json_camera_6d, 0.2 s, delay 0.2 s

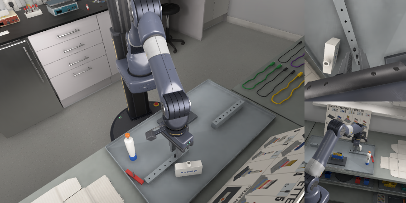R 83 174 712, 8 73 68, -63 -49 60, 20. Base. Camera 669, -8 -73 -68
{"arm": {"position": [0.083, 0.174, 0.712], "rotation": [-0.772, 0.477, -0.419, -0.630, -0.490, 0.603], "gripper": 0.020}, "base": [0.000, 0.000, 0.000]}

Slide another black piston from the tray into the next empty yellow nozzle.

{"arm": {"position": [0.084, 0.185, 0.721], "rotation": [-0.772, 0.477, -0.419, -0.630, -0.490, 0.603], "gripper": 0.020}, "base": [0.000, 0.000, 0.000]}
